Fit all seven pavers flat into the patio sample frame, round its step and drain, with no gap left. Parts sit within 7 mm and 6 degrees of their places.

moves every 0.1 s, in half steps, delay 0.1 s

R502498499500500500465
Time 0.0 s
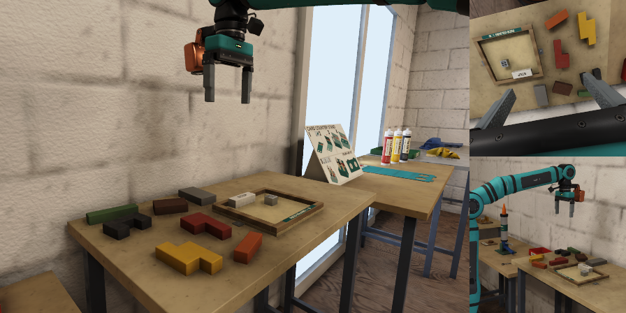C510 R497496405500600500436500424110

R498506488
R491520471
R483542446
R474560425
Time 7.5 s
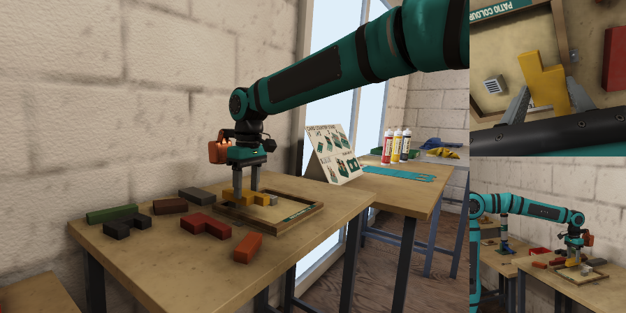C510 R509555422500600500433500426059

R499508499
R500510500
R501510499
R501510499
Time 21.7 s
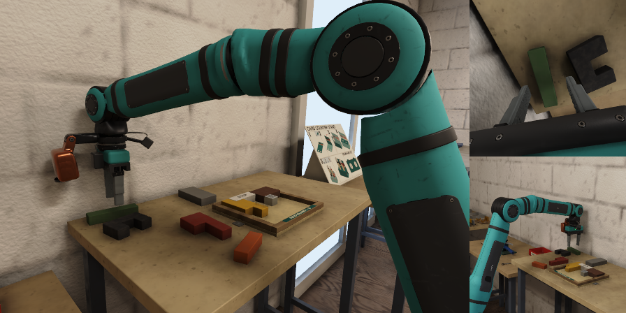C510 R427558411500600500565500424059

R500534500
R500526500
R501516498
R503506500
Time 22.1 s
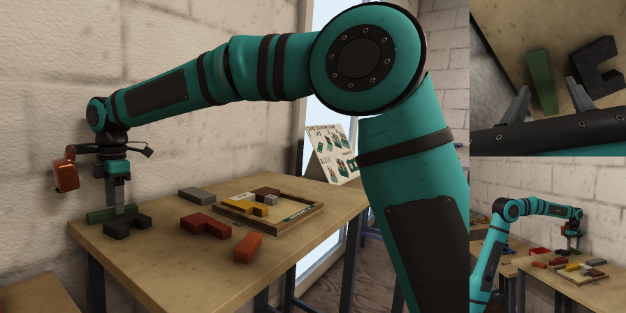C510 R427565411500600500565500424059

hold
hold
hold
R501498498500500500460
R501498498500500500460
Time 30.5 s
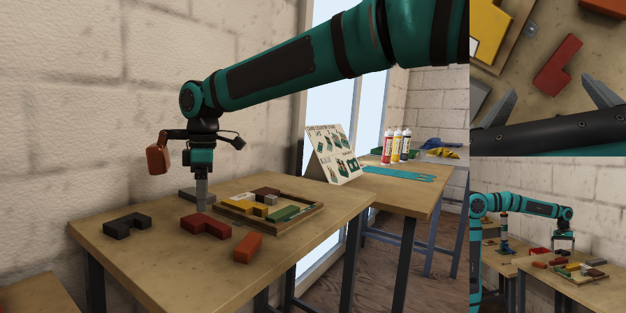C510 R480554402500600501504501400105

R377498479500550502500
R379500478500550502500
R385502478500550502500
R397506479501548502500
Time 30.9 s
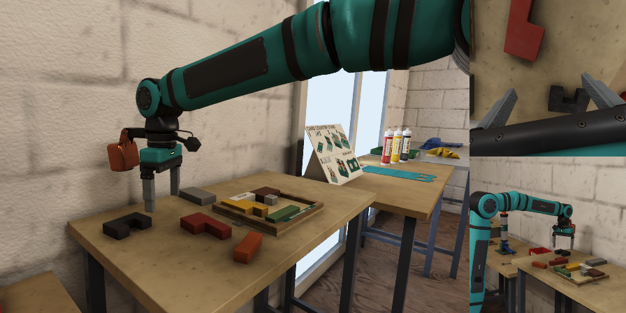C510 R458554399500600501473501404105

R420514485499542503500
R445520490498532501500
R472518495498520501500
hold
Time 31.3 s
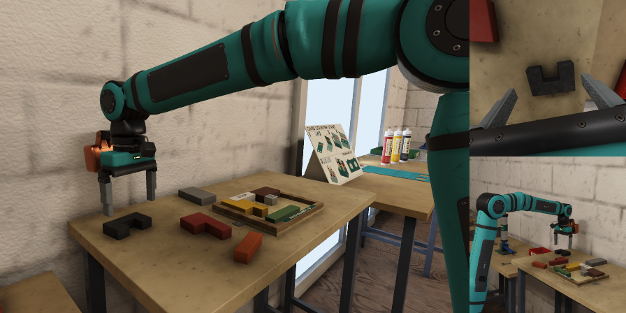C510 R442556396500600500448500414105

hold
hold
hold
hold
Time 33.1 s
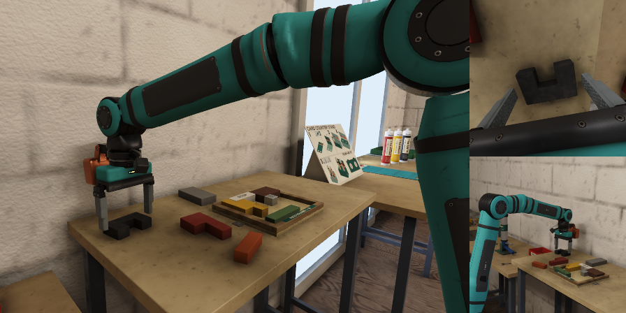C510 R440564396500600500445500416105

hold
hold
hold
R502496499500500500460
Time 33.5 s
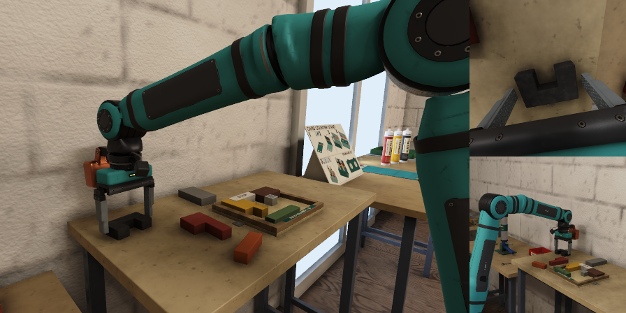C510 R441565396500600500445500416105

R502496499500500500460
R502498499500500500460
R503498501500500500490
R503496501500500500490
R503486501500500500490
R502474499
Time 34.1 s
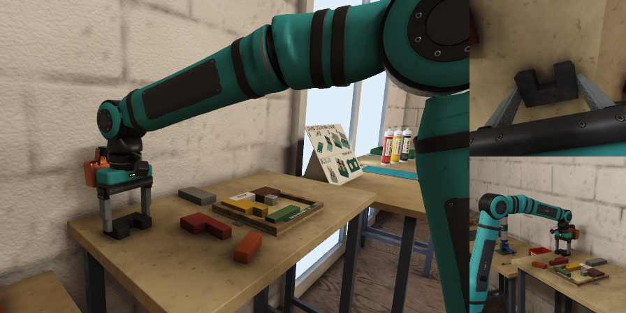C510 R441565396500600500445500416089

R502456499
R503444501501504502500
R514442503501518502500
R528448506500538500500
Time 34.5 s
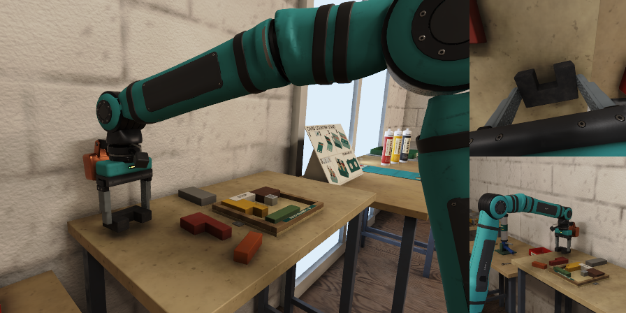C510 R441560396500600500445500417089

R549462510500560500500
R565472514500576500500
R576482518500584500500
R582490519500586500500
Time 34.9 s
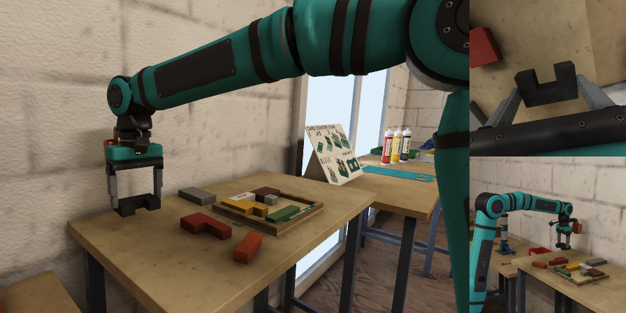C510 R449552398500600500418500443089

R581494520500586500500
R583498520500586500500
R582496518500588500500
R582496517500588498500
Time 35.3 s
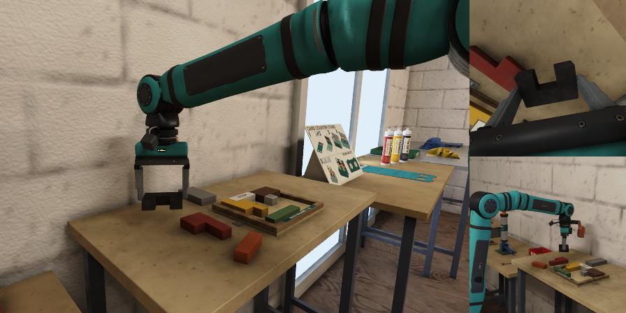C510 R462552401499600500401499487089

R580496518500588498500
R579496519500586498500
R580496519500586500500
R582496517502586499500
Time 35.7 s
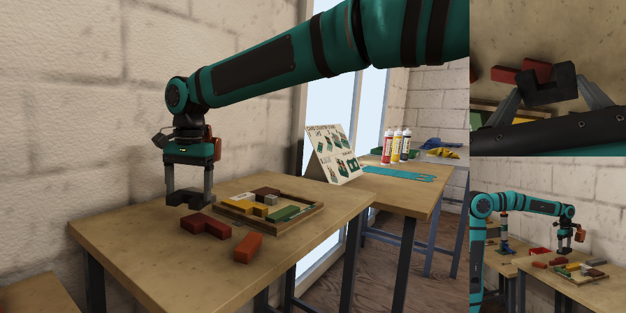C510 R476552404500600500408500540089

R582496516502588499500
R581496517500588500500
R581496519500588500500
R579496519500586500500
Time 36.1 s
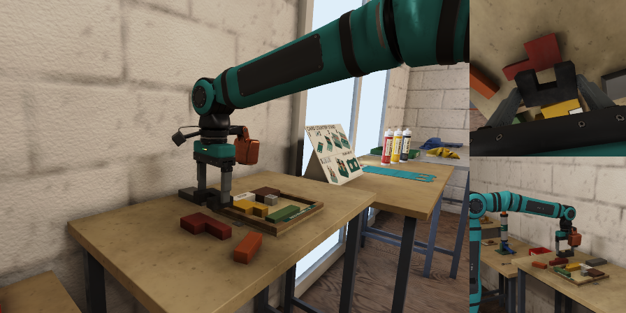C510 R490552408500600500442499582089

R580496519501586498500
R581498518500586500500
R580498517500588500500
R581500516500588500500
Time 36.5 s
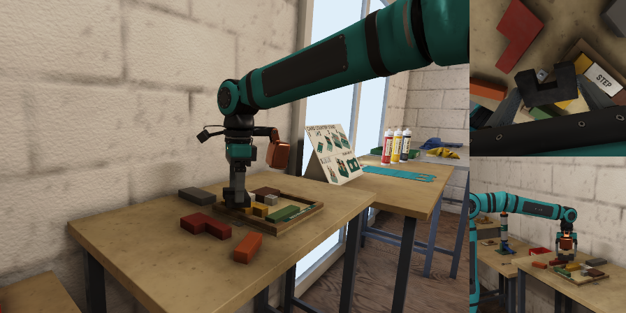C510 R504552411500600501492499600089

R575502516500588498500
R568506515500584498500
R551514512500574500500
R535516507500558500500
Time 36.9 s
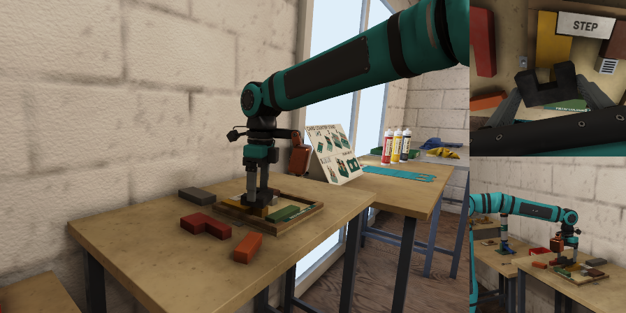C510 R518553414500600501545500589089

R517512501500536500500
R507504499
hold
hold
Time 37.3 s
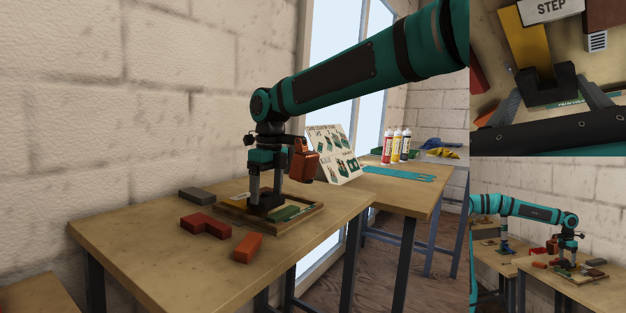C510 R522556416500600500567500574089

hold
hold
R500496497
R499496496
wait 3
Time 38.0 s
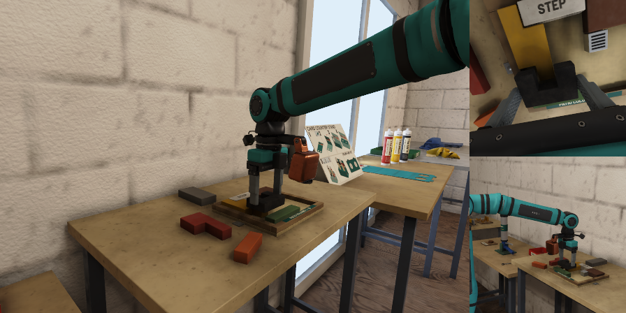C510 R522556415500600500567500574089

hold
R501500499
R501506499
R501510499
R501510499
R501510499
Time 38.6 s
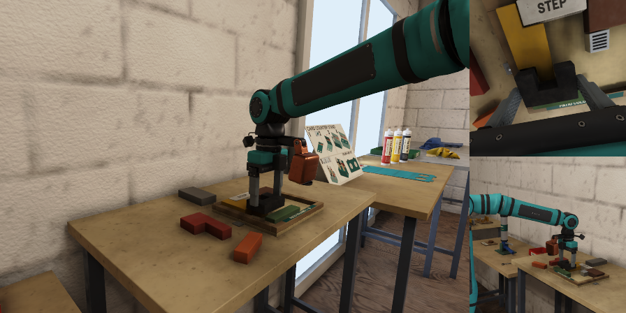C510 R522557415500600500567500574089

R501510499
R500510497
R500510497
R500510497
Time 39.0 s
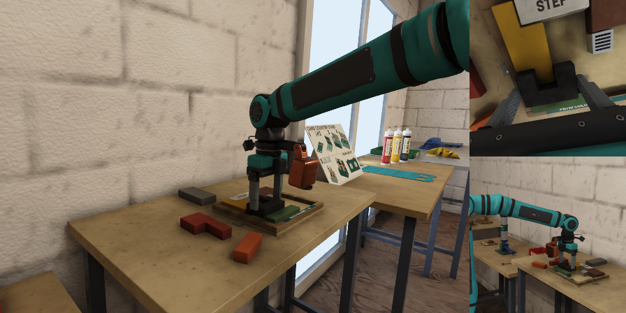C510 R522559415500600500567500574089

R501510499
R501510499
R501510499
R501508499
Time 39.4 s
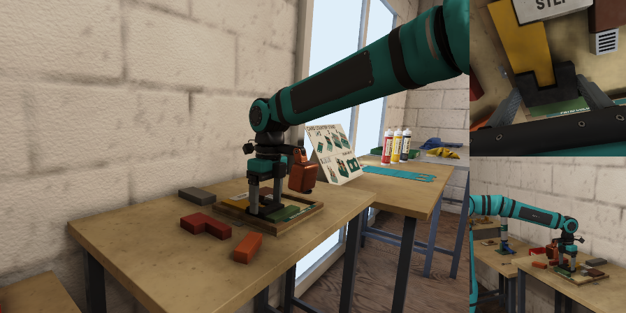C510 R522562415500600500567500574089

hold
hold
hold
R500498497500500500510
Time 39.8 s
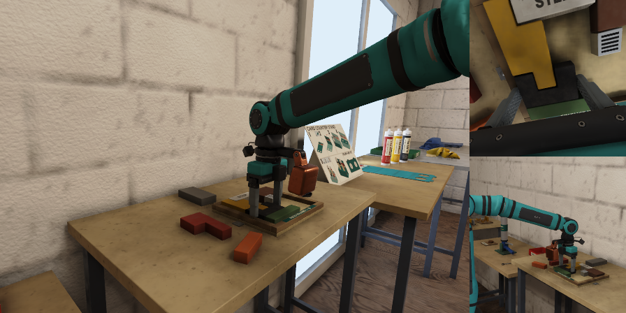C510 R522563415500600500567500574089

hold
hold
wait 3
R501480499
R500464500500500500476
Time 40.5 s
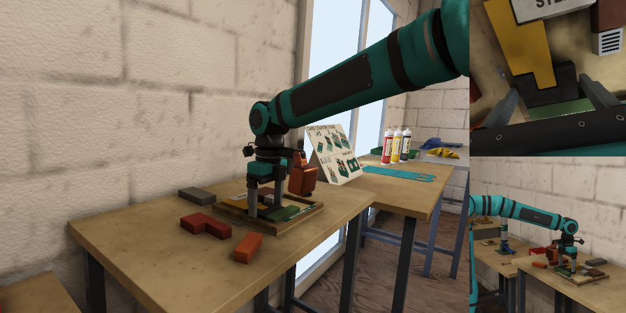C510 R522563415500600500567500574099

R490452507
R475456517
R447466537
R424476553
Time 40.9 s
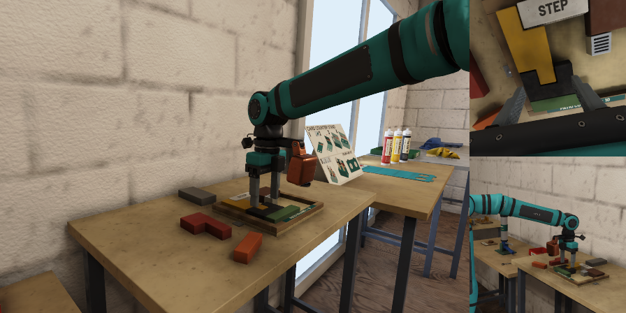C510 R520557417500600500567500574075

R408488565500498500500
R402494567
R401498570
R401496569
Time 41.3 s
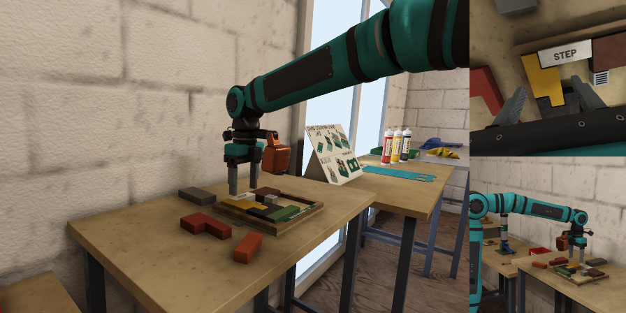C510 R505554427501600500567500575075

R401498569
R403498568
R407502564
R416506559
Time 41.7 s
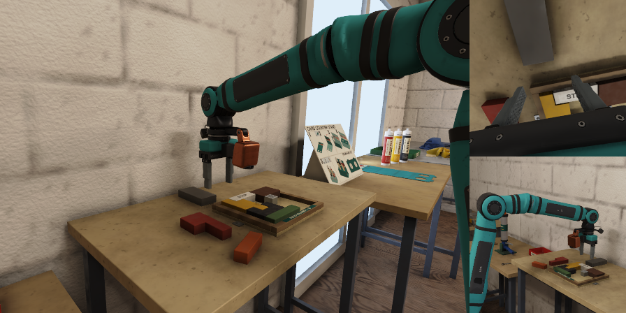C510 R486554441501600500566500575075

R436514546
R457520530500498503500
R478516514
hold
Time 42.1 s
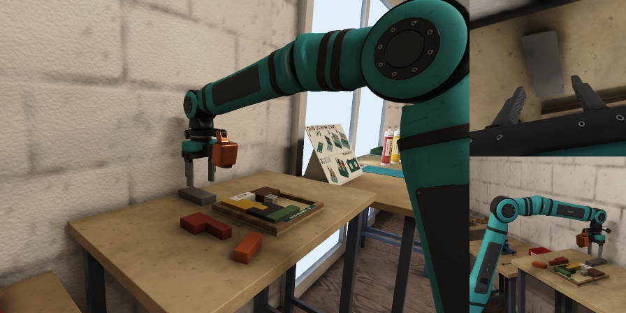C510 R475556449500600500566500575075

hold
hold
R500510497
R500524497
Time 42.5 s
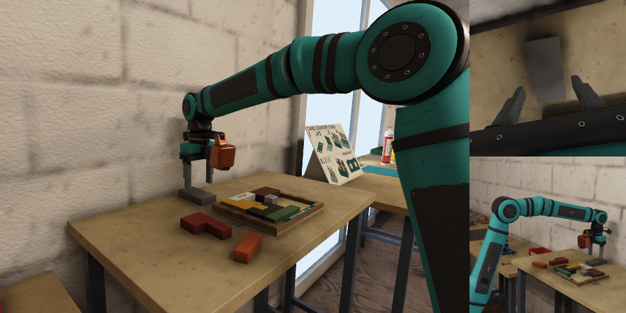C510 R474558450499600500566501575075

R500534497
R503534497
R502526499
R502516499
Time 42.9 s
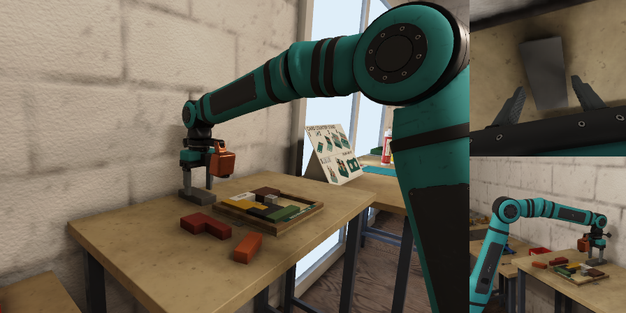C510 R474564450499600500566501575075

hold
hold
hold
R500498497502500499460
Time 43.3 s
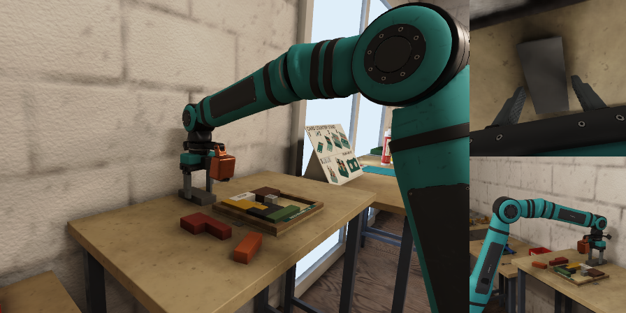C510 R474565450499600500566501575075

R500498497502500499460
R500498497500500500460
R500498497500500500490
R500496497500500500490
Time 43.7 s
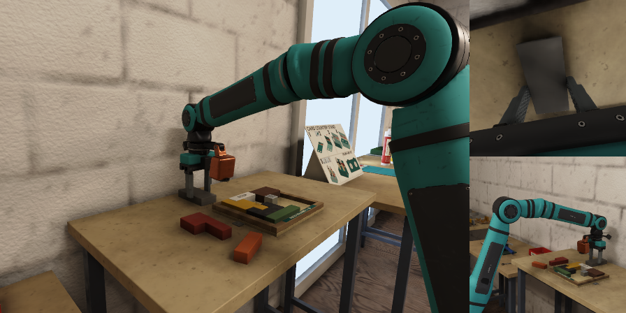C510 R474565450500600500566500575060

R500486497500500500490
R500474497
R502456499
R506444498
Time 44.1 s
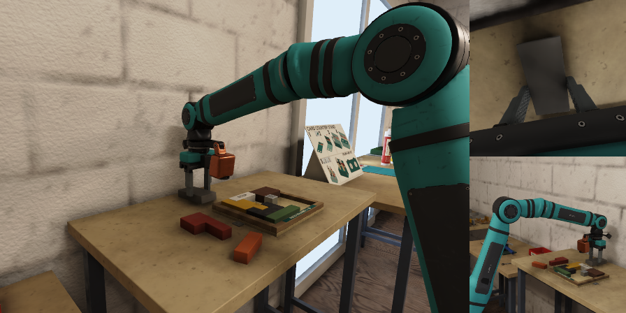C510 R474563450500600500566500575059

R523438496
R546442492
R579454487
R603470481
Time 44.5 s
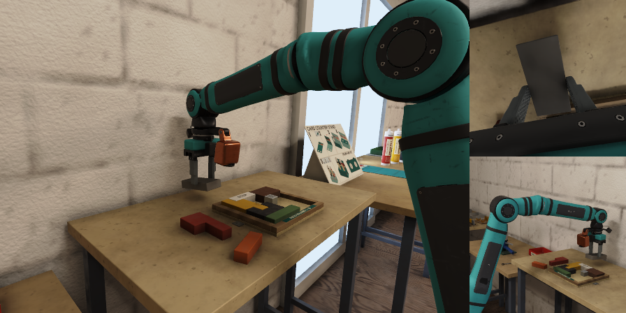C510 R479554449500600500566500575059

R619484478502502499500
R622492478
R623496480
R624496481
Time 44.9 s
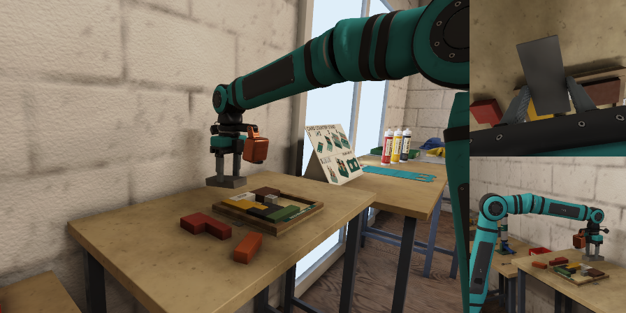C510 R499552446500600500566500575059

R624496481
R623494479
R622496480500502500500
R620496479
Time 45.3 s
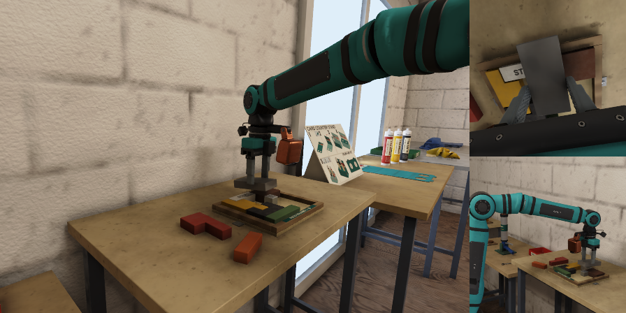C510 R521552443500600500566500575059

R616500480
R604504482
R581512486
R556518490
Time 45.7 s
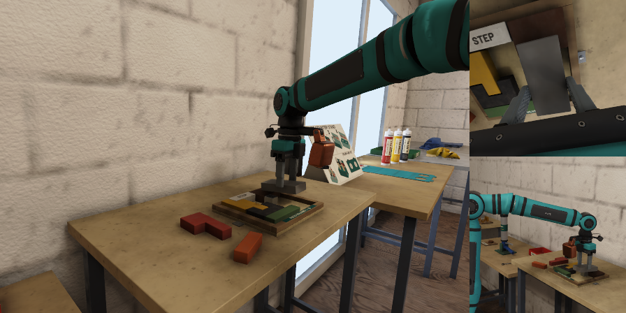C510 R541553440499600500567501574059

R530514494
hold
hold
hold
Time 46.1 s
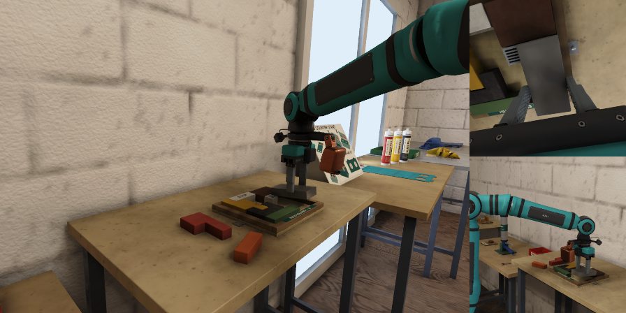C510 R546556439500600500567500574059

R500496497501500501500
R500496497505500506500
R500496497511500512500
R502494496515500514500
R502494496515500514500
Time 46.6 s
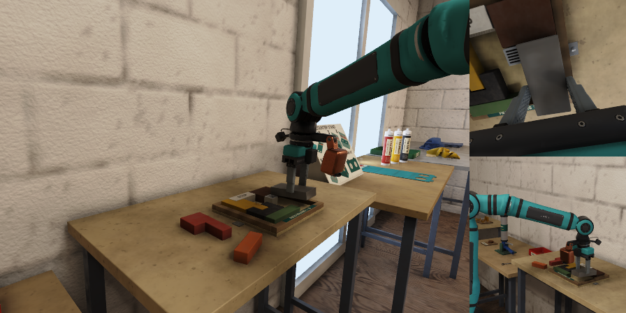C510 R546556439495600505567500574059

R500498497509500510500
R501504499
R501508499
R500508497
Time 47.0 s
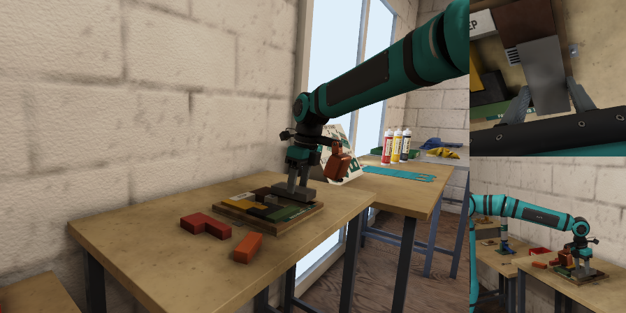C510 R546557439490599509567500574059

R500508497
R500508497
R500508497
R500508497
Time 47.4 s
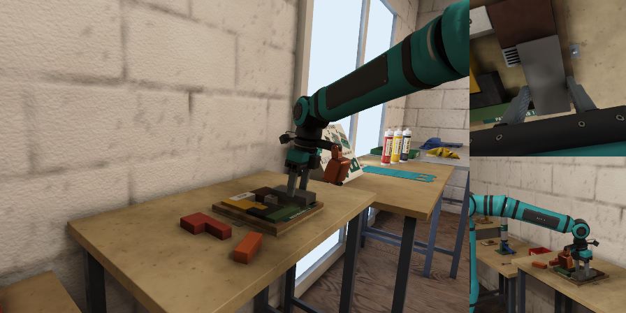C510 R546559439490599508567500574059

R500510497
R500510497
R500510497
R500508497
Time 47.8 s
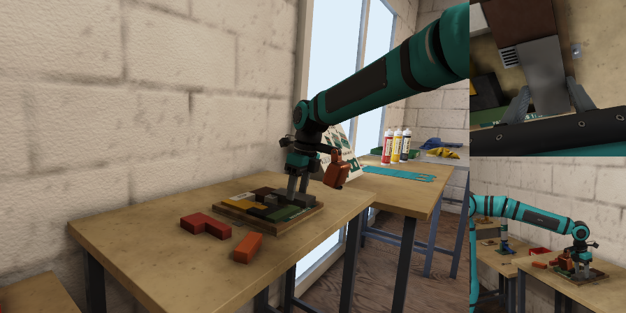C510 R546561439490599509567500574059

R501506499
R501502499
hold
hold
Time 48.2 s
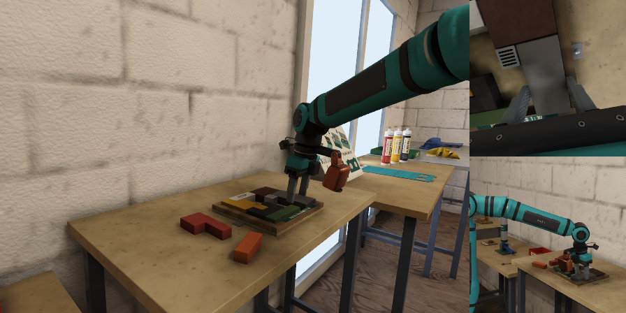C510 R546563439490599508567501574059

R500500497501500499510
hold
hold
hold
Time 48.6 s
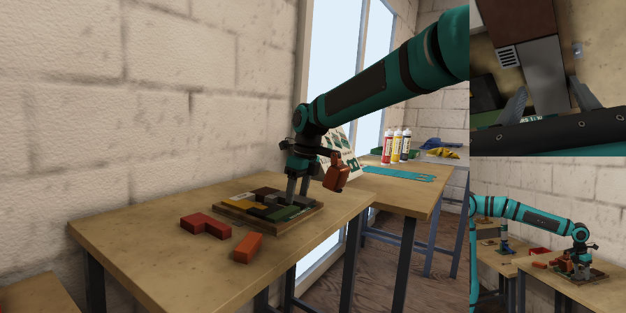C510 R546563439490599509567500574069

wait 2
R500480497
R499464496501498501536
R492452485500496500500
R485454468499494499500
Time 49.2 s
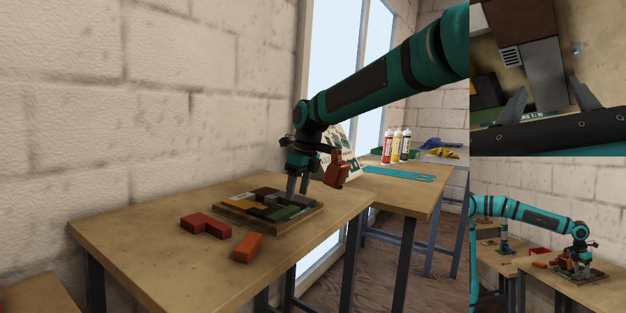C510 R546560439490599509566500575069

R467464438499490496500
R450476411499488496500
R439486392498486494500
R436494385496484495500
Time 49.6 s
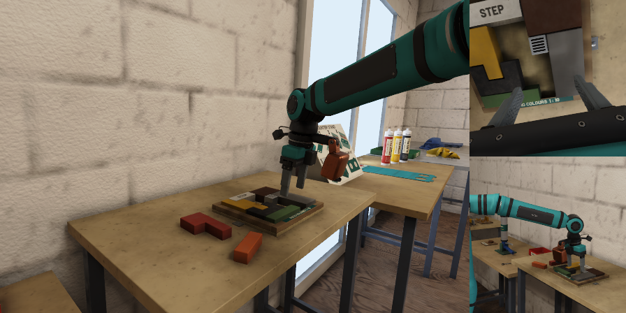C510 R540554428492599508562499578094

R435498386496484495500
R436500386496484495500
R436498386495486496500
R437498386495486496500
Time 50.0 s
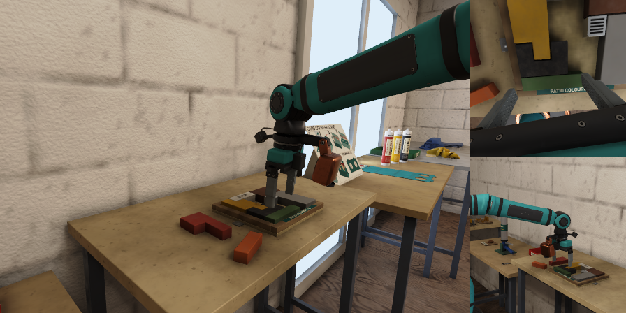C510 R527554405496600505553498585105

R435498385495484496500
R436500387495484496500
R438504392495484496500
R445508402496486497500
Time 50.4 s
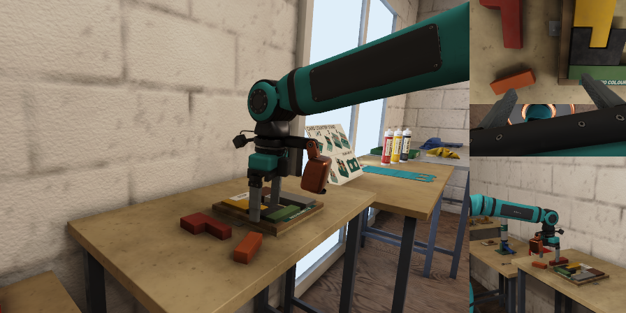C510 R517554388498600503546498589105

R456516423495486498500
R471522445495490498500
R485518472
R494508487
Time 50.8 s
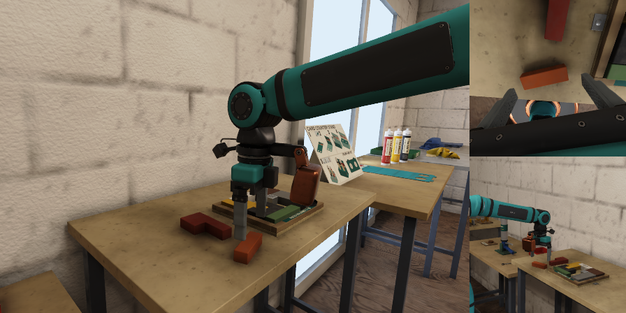C510 R510557375500600501540499592105

hold
hold
hold
R502510499
R502522499
